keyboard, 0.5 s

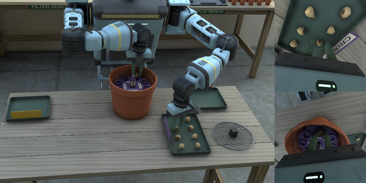R 43 852 1361, -4 100 -3, 99 4 13, 22. L 232 980 1143, -1 100 0, -85 0 -53, 35. Base. Camera 1780, 3 58 82, 100 -5 0

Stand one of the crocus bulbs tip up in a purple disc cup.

R> f10 x3 L> f18
